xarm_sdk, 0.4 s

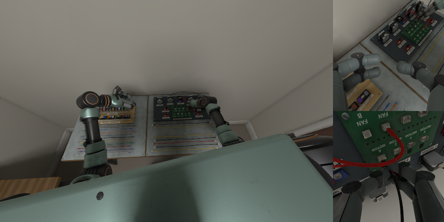R 563 -298 61, 50 24 -83, 25 88 41, 0, tips 0 -5 144, 12 6 147, -12 4 146. L 551 98 268, 37 -64 -67, -87 -50 0, 22, tips 0 20 129, 12 -19 130, -12 -19 130. Base. Camera 120 -15 812, 50 -11 -86, -22 -98 0
right.set_servo_cartesian([563.4, -297.8, 61.4, 153.8, 22.0, 153.3])
right.set_gripper_position(0)
right.move_thumb(0.0, -4.7, 144.4)
right.move_index(11.5, 6.0, 146.6)
right.move_middle(-11.5, 4.2, 145.7)
left.set_servo_cartesian([551.0, 97.7, 267.9, -179.9, -47.9, -60.4])
left.set_gripper_position(148)
left.move_thumb(0.0, 20.2, 129.5)
left.move_index(11.5, -18.8, 130.3)
left.move_middle(-11.5, -18.9, 130.5)
base.move(0.0, 0.0, 0.0)

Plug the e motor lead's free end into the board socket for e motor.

right.set_servo_cartesian([563.2, -297.7, 61.6, 153.8, 22.0, 153.3])
right.set_gripper_position(129)
right.move_thumb(0.0, -18.5, 145.4)
right.move_index(11.5, 18.4, 146.7)
right.move_middle(-11.5, 17.3, 146.9)
left.set_servo_cartesian([551.1, 97.6, 267.9, -179.8, -48.0, -60.4])
left.set_gripper_position(81)
left.move_thumb(0.0, 16.4, 129.1)
left.move_index(11.5, -13.9, 130.3)
left.move_middle(-11.5, -14.0, 130.4)
base.move(-0.1, -0.1, 0.0)
